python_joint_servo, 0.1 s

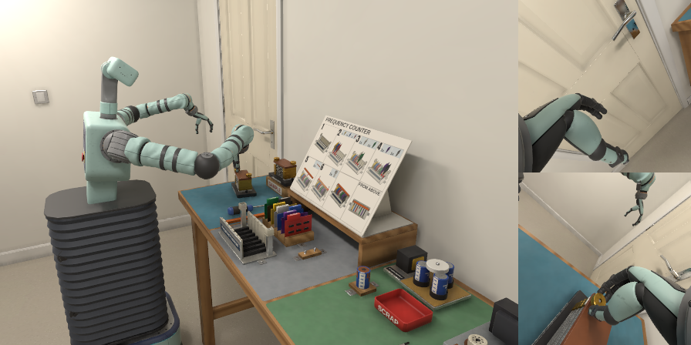R joints 71 53 -48 90 -106 82 122, 544 -123 94, 1 0 -100, 19 98 0, 19, tips 16 23 105, 18 55 105, 3 52 106. L joints 47 81 -23 97 95 -81 49, 562 415 147, 0 0 -100, -100 0 0, 66, tips 13 0 104, 18 -78 105, 3 -79 106. Torso joints 213. Base. Camera -41 -1680 658, 38 86 -33, 91 -41 -2
right.servo_j([1.231, 0.926, -0.838, 1.572, -1.848, 1.424, 2.136])
right.gripper.move(0.019)
right.move_thumb(0.016, 0.023, 0.105)
right.move_index(0.018, 0.055, 0.105)
right.move_middle(0.003, 0.052, 0.106)
left.servo_j([0.821, 1.422, -0.406, 1.688, 1.662, -1.416, 0.851])
left.gripper.move(0.066)
left.move_thumb(0.013, 0.000, 0.104)
left.move_index(0.018, -0.078, 0.105)
left.move_middle(0.003, -0.079, 0.106)
torso.move(0.213)
base.move(0.000, 0.000, 0.000)

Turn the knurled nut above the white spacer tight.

right.servo_j([1.269, 0.900, -0.869, 1.488, -1.779, 1.496, 1.919])
right.gripper.move(0.021)
right.move_thumb(0.016, 0.022, 0.105)
right.move_index(0.018, 0.057, 0.105)
right.move_middle(0.003, 0.054, 0.106)
left.servo_j([0.822, 1.420, -0.406, 1.686, 1.662, -1.417, 0.850])
left.move_middle(0.003, -0.078, 0.106)
